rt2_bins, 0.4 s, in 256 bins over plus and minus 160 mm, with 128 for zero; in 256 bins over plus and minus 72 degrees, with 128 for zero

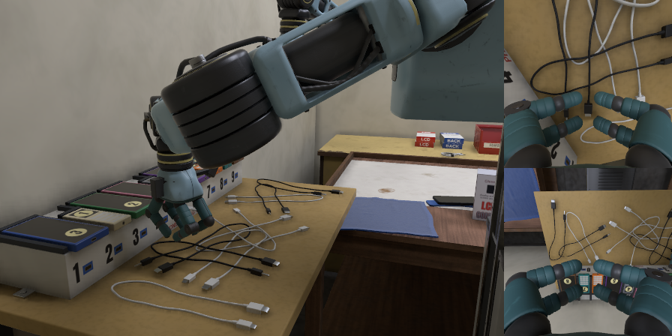R 375 -205 1125, 7 0 -100, -1 100 0, 12, tips 19 -14 109, 19 14 109, -19 15 109, -19 -14 109. L 455 171 894, -1 -3 -100, -93 37 0, 13, tips 19 15 109, 19 -14 109, -19 -14 109, -19 15 109. Base. Camera 79 779 1199, 36 -90 -24, -93 -37 -1

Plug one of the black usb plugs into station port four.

0 128 128 128 128 128 128 227 128 128 128 128 128 128 128 128 128 128 128 128 127 129 111 123 130 127 227 128 128 128 128 128 128 128 128 128 128 128 128 128 128 128
